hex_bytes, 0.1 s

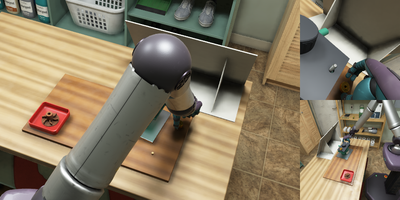R 149 906 758, 0 100 0, 38 0 93, 36, tips 15 21 124, 24 71 125, 7 72 125, -10 40 66, -21 39 59. Base. Camera 1836, 4 73 68, 100 -6 0

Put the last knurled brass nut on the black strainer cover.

7FF7FF827800800800B5B80181C7FA8007E08018007E17FF800800800800800800800800800
